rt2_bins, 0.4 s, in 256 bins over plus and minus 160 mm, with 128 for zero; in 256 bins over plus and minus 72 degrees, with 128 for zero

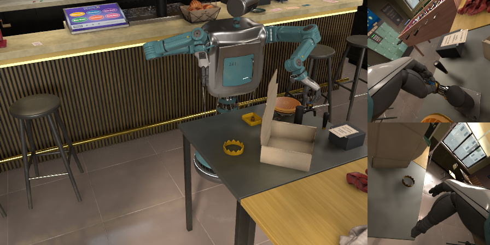R 425 -330 271, 0 0 -100, 97 -26 0, 96, tips 15 -12 123, 21 106 124, 4 106 125. L 612 189 133, 1 0 -100, -54 -84 -1, 8, tips 16 -36 123, 24 -55 123, 6 -63 124. Base. Camera 1997 -938 997, -83 26 -50, 31 95 -3

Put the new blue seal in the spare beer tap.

0 128 128 128 128 128 128 0 128 128 128 128 128 128 128 128 128 128 128 124 128 128 128 255 128 128 128 128 127 129 128 127 129 128 128 128
